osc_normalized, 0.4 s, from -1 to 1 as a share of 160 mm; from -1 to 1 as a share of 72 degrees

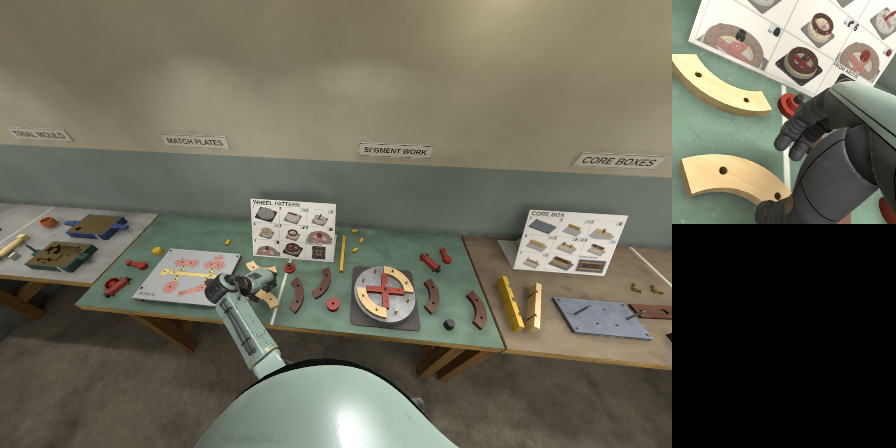R 595 212 68, 0 0 -100, 81 -59 0, 57, tips 19 18 149, 31 94 150, 8 94 150, -14 48 80. Base. Head -9 45. Camera 111 -12 896, 70 -11 -71, -15 -99 0

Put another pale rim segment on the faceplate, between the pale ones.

[0.010, -0.001, -0.062, 0.000, 0.000, 0.000, 0.05, 0.002, 0.016, -0.001, 0.000, -0.006, 0.000, 0.000, -0.013, 0.000, 0.000, 0.000, 0.000, 0.000, 0.000, 0.000, 0.000, 0.000]
